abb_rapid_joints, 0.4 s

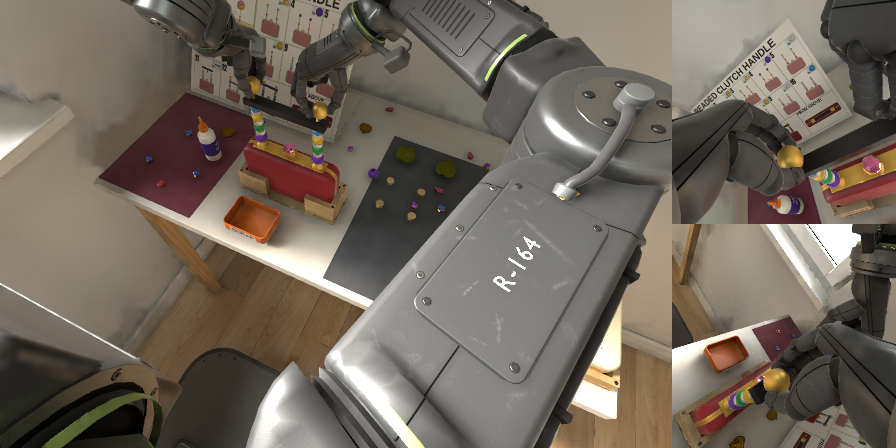R joints 91 25 -96 74 128 -72 -73, 530 -36 271, 0 0 -100, -40 92 0, 17, tips 13 24 104, 21 55 105, 5 53 104, -8 36 47, -18 35 43. L joints 110 29 -117 112 61 -72 103, 529 86 271, 0 0 -100, -98 -20 0, 17, tips 13 -24 105, 20 -54 105, 5 -53 105, -9 -36 47, -18 -35 43. Torso joints 787. Base. Camera 150 -219 644, 47 17 -87, 41 -91 4
T_ROB_R: MoveAbsJ [91.4,25.5,-95.6,73.5,127.6,-71.9,-73.0], vmax, fine, tool0;
T_ROB_R: g_MoveTo 17.0;
T_ROB_R: Set_thumb [12.7,24.4,103.8];
T_ROB_R: Set_index [20.8,54.9,105.4];
T_ROB_R: Set_middle [4.8,53.3,103.8];
T_ROB_R: Set_ring [-8.4,36.2,47.1];
T_ROB_R: Set_little [-18.1,34.7,42.9];
T_ROB_L: MoveAbsJ [110.3,29.3,-117.0,112.5,61.5,-72.0,102.6], vmax, fine, tool0;
T_ROB_L: g_MoveTo 17.4;
T_ROB_L: Set_thumb [13.2,-23.7,104.6];
T_ROB_L: Set_index [20.4,-54.5,105.1];
T_ROB_L: Set_middle [5.1,-52.9,104.6];
T_ROB_L: Set_ring [-8.9,-35.8,46.8];
T_ROB_L: Set_little [-18.4,-35.1,43.0];
Set_torso [787.0];
Set_base [0.0,0.0,0.0];

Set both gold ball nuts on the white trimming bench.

T_ROB_R: MoveAbsJ [92.4,29.6,-97.6,82.8,126.9,-67.1,-68.6], vmax, fine, tool0;
T_ROB_R: g_MoveTo 1.6;
T_ROB_R: Set_thumb [15.7,36.0,100.7];
T_ROB_R: Set_index [18.8,44.9,102.4];
T_ROB_R: Set_middle [4.8,51.0,102.9];
T_ROB_R: Set_ring [-8.6,35.5,46.7];
T_ROB_R: Set_little [-17.5,33.9,43.5];
T_ROB_L: MoveAbsJ [110.9,34.4,-118.4,117.1,59.3,-71.5,102.4], vmax, fine, tool0;
T_ROB_L: g_MoveTo 2.2;
T_ROB_L: Set_thumb [14.1,-32.9,102.4];
T_ROB_L: Set_index [19.3,-48.9,103.7];
T_ROB_L: Set_middle [5.1,-49.8,103.5];
T_ROB_L: Set_ring [-8.6,-35.6,46.7];
T_ROB_L: Set_little [-17.9,-34.2,43.7];
Set_torso [785.9];
Set_base [0.1,0.0,0.0];
